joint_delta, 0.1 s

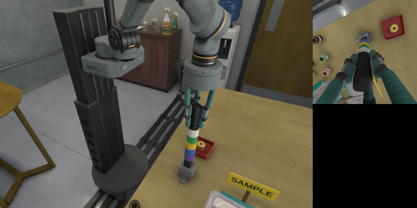R joints 25 -3 32 93 -18 64 -58, 569 -215 273, 1 -1 -100, -32 95 -1, 33. Torso joints 870. Camera 675 -681 654, -39 73 -57, 88 47 0

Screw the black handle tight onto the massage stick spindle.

R464549503494496505747489
